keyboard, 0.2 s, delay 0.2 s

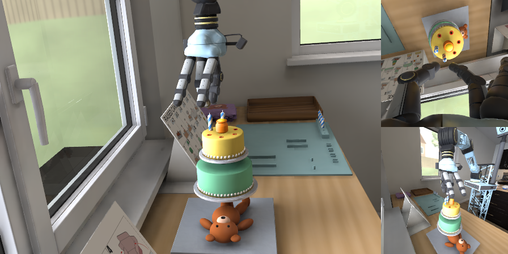R 28 260 1033, -3 100 -6, -42 -7 -91, 20, tips 0 -23 176, 30 124 157, 0 21 178, -30 125 157. Camera 1398, -3 31 95, 100 9 0

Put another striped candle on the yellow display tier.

> d28 f3 w36 e5 x1
